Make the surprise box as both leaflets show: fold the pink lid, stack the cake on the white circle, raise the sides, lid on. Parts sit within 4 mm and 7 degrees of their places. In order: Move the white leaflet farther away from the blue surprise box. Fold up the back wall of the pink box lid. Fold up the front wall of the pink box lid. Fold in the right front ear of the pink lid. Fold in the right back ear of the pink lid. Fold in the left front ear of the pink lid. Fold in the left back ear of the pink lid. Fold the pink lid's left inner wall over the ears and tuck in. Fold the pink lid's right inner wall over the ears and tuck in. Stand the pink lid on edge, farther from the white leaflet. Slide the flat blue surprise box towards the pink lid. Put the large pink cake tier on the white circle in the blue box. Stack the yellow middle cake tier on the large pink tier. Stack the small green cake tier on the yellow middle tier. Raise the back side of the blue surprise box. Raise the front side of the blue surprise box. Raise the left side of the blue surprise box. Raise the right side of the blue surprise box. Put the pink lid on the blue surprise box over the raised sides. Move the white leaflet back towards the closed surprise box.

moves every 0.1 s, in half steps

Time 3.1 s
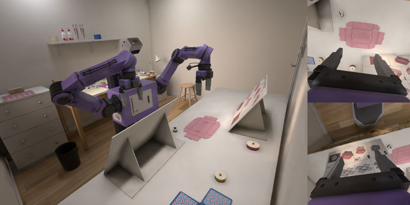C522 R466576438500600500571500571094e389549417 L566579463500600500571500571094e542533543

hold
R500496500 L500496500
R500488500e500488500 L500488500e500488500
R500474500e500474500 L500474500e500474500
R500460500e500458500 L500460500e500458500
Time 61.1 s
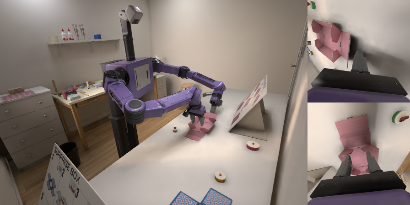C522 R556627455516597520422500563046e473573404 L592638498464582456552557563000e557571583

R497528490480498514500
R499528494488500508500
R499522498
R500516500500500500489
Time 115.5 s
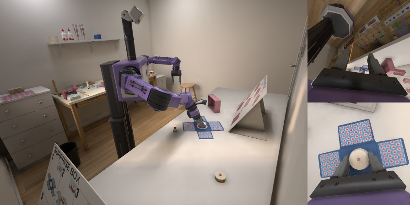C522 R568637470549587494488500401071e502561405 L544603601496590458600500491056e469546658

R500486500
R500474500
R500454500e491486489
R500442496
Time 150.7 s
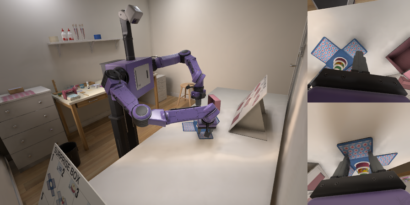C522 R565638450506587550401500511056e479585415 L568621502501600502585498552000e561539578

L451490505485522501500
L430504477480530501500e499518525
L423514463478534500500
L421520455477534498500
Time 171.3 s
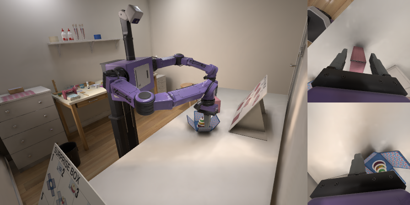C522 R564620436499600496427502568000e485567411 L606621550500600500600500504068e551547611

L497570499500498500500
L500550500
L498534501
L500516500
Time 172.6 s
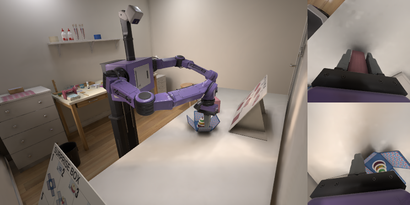C522 R564620436499600496427502568000e485567411 L606632550500600500600500505047e552551609

R473488523512502487535 L499464498501500497500
R458488532525504474500 L497460490499500489500
R448492535537506463528e393538440 L493472477496500479500
R446498534546508454500e366550440 L489482456494498462500
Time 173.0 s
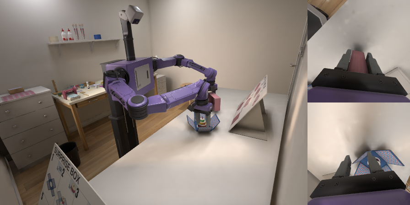C522 R558618440512599508428503570063e474570404 L606626549505600500600495505047e551549611

R448504531549508451527e356550450 L484484434493500447500
R453508526551508450500e350540461 L480480420491500437500
R455512523551508450504e350530473 L476476413489500434500e498506501
R458516519551508450500e355510479 L474474412488500432500e507512487
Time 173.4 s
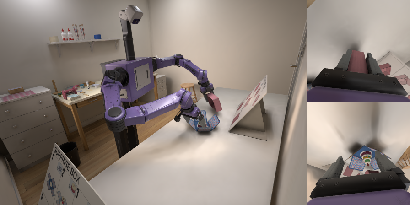C522 R550619445540585534433503574094e450578397 L603623537537593496593463507047e550548613

R459524516550508448500e369496485 L472472413488500432500
R466534508545508452500 L471470412488502432500
R474542502539508458500 L472468413490500431500
R486544494528506470500e456506506 L472468413490500431500
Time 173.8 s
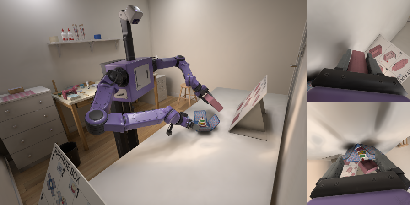C522 R544624448562559551436501577094e431578395 L598619522570571490571431510047e554551606

R495540491516504483500 L470466414488500432500
R501528493507502492500 L471468421488500437500
L472472431490500445500e517554415
L480476452494500456500e510544439
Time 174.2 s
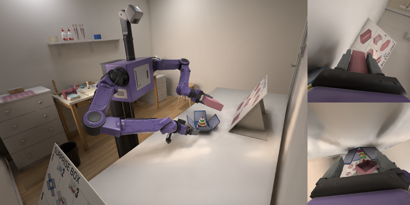C522 R543630447568550554438500578094e428579396 L593613508591539487541410515047e559558591

L486482469496500471500e502536461
L495490485498500483500e502516481
L497496495
hold
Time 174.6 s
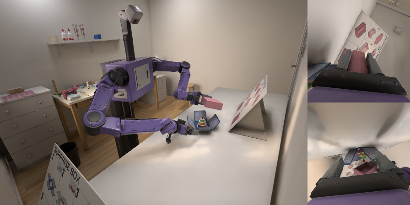C522 R543630447568550554438500578094e428579396 L591611504596526486528406517047e559563586

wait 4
R498498501
hold
hold
hold
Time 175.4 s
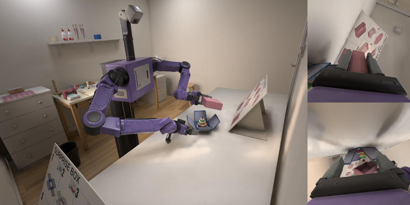C522 R543630447568550554438500578094e428579396 L591611504596526486528406517047e559563586

R506500512 L501516497497500499500
R515502521500502500500 L503534496495498498500
R523504529 L503566496
R527504527 L501582497
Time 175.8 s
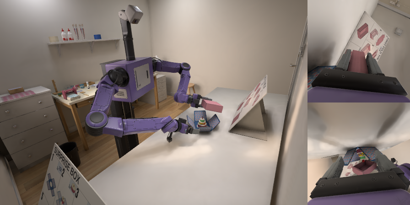C522 R546630450568550553438500579094e430580396 L591618504596525487527406520047e559565584

R528500524 L495568494e499520467
R531494520 L485534488e502506468
R535486525 L468496472
R541480528 L456474457
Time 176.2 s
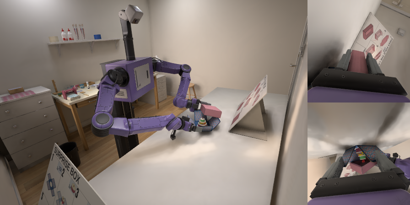C522 R551629454568550553438500579094e436583398 L588623501596525486527406520047e559568578

R548480534e547520512 L445468449
R550482537e551522517 L443472450
R547488535e547522517 L451480460
R538492530e539516516 L460486469
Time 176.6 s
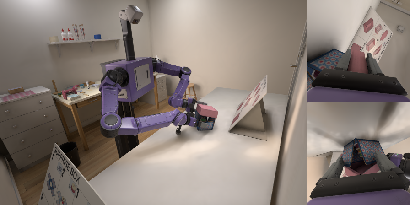C522 R560626460568550553438500579094e444586400 L579619493596525487528406519047e558572572

R531496527 L467490474
R530498523 L472492476
R521500514 L481496485
R511500508
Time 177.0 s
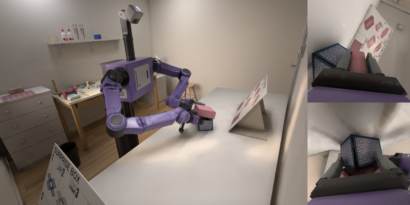C522 R564626463568550553438500579094e450588402 L575618489596525487527406519047e556575568

hold
hold
hold
L497500499503500496500
L497500499508500489500
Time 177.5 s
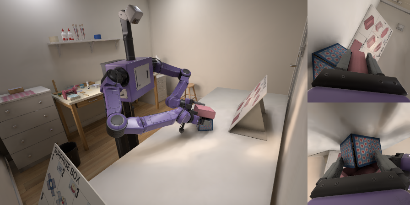C522 R564626464568550553438500579094e450588402 L575618489596525487527406519047e556575568

R500502500 L496502497511500481500
R500506500 L496502497515500477500
R500510500 L494502496514502475500
R499510498 L495502498515502477500
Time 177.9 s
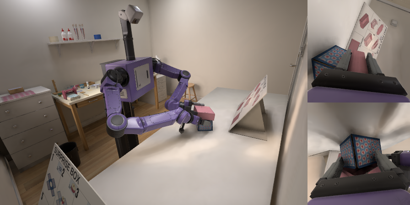C522 R564627464568550553438500579094e450588402 L574618489598514489515402512047e555578565

R496512497 L494502496515502477500
R496512496 L495502498515500477500
R496510496 L495502498512500480500
hold
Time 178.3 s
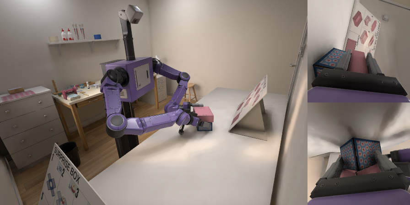C522 R564629463568550553438500579094e449588402 L573618489599501489501400505047e553581562

hold
hold
R486500489 L500504500
R469502478 L503506501
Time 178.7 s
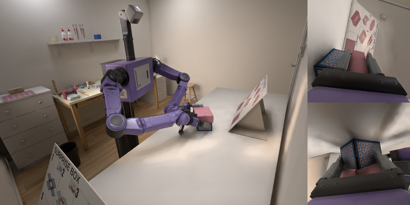C522 R563629463568550553438500579094e449588402 L573618488599499489499400504047e552582562

R445500463e444480479 L503508501
R432496454e431472474 L503506501
R436486458e435468477 L503506501
R452480466 L503506501
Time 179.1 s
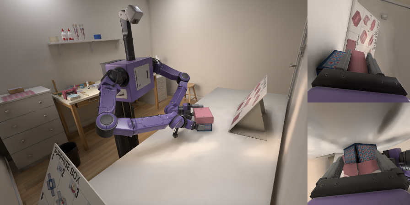C522 R553628456569550553439500579094e438584398 L574619489599499489500400502047e553582562

R473482482
R489490492
hold
hold
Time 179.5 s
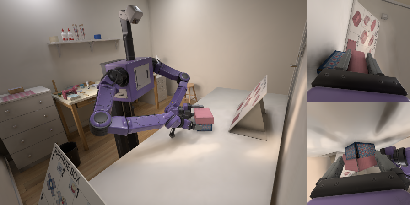C522 R549626453568550553439500579094e435581397 L574620489599499489500400502047e553582562

hold
L500502500502498499500
L500504500503498501500
L500514500
L500522500
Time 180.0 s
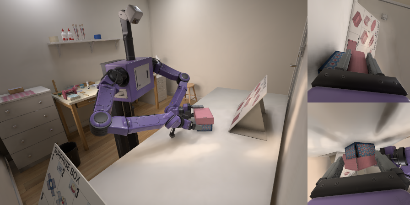C522 R549626453568550553438500579094e435581397 L574621489599500490500400501047e552582561

L500526500
L500522500
L500514500
hold
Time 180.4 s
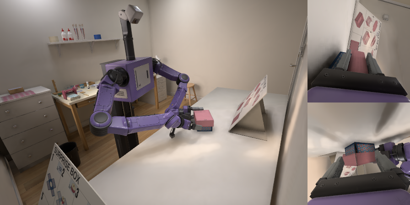C522 R549626453568550553438500579094e435581397 L574625489599500490500400501047e551583560

hold
L500500500500500500500
hold
hold
L500502500
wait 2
L500502500502500499513
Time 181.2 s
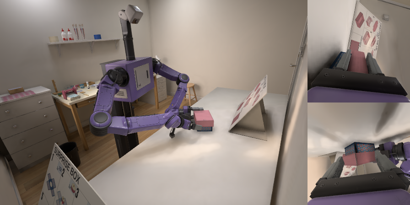C522 R549626453568550553438500579094e435581397 L574625489599500490500400502047e551584560

L500500500
hold
L501496506500500500500
L501496520
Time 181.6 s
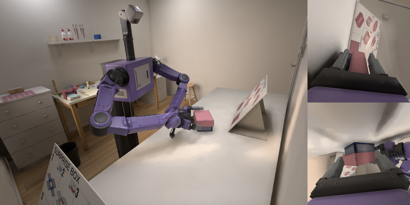C522 R550626453568550553438500579094e435581397 L574625489599500490500400502060e551584560

L505494540
L507492559
L512478572
L513466574
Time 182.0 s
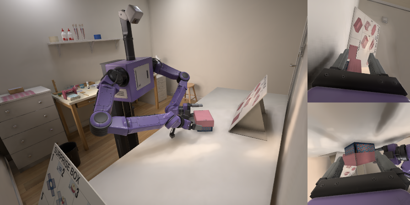C522 R550626453568550553438500579094e435581397 L575623499599500489500400502060e553582568

L511468553
L505482527
hold
hold
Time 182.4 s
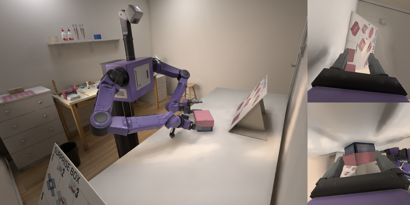C522 R549626453568550553438500579094e435581397 L576619504599500489500400502060e555578575

hold
R493488495 L506488512
R487476487 L514472529
R477454473 L524448553
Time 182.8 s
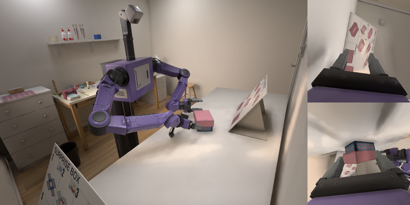C522 R548624452568550553438500579094e434580396 L578617507599500490500400502060e556577577

R469440464 L534428572e514430580
R463428458 L541416585
R461426459 L541412589
R465430462 L538416584
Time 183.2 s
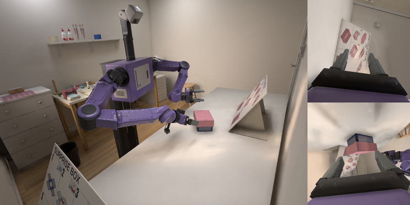C522 R542612445568550553439500579094e426570393 L584603521599500489500400501060e558563591

R470438463 L534426572
R477452471 L525444554e486426556
R484466481 L518462536e489444530
L510482520
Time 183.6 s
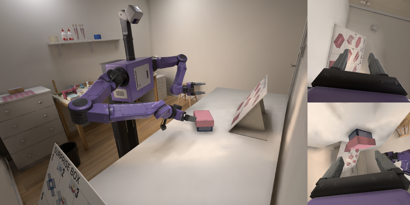C522 R538605441568550553439500579094e420562392 L588594529599500489500400502060e555549602

hold
L502500504
hold
hold
B500500499
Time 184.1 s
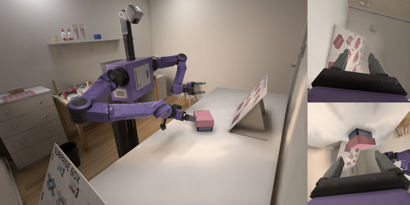C522 R538604440568550553438500579094e420562392 L589593530599500490500400502060e555547603

B500500491
B500500475
R499500498 L499498498 B500500456
R497500495 L498498496 B500500442
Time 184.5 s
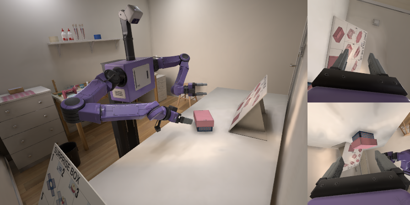C522 R530604433573550547445500584094e411562394 L589593518598500481500400502060e560547596

L497498495 B500500434
B500500432
B500500435
B500500443
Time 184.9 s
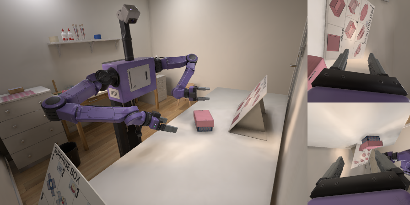C522 R513604419580550534461500592094e387561403 L585593493594500465500400502060e571548572

B500500456
L501500501 B500500474
hold
R504498504 L503500506
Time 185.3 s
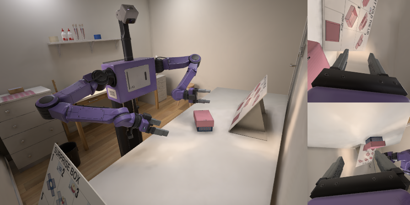C522 R503604414582550527469500595094e376561409 L582593481590500457501400501060e575548561

hold
hold
L499500499
hold
